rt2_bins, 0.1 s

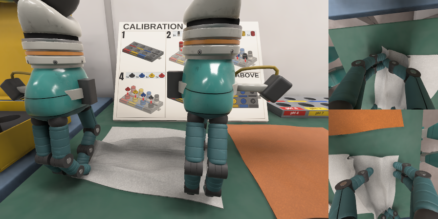R 375 -50 846, -2 0 -100, -99 16 1, 44, tips 0 -31 145, 12 29 146, -12 30 146. L 393 131 836, -2 1 -100, 99 -17 -2, 0, tips 0 7 142, 12 -2 145, -12 -2 144. Base. Head 0 20. Camera 195 0 999, 94 0 -34, 0 -100 0

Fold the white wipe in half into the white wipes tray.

0 128 128 126 128 128 128 166 128 128 128 128 128 128 128 128 128 128 128 128 128 128 128 255 128 128 128 128 128 128 128 128 128 128 128 128 128 128
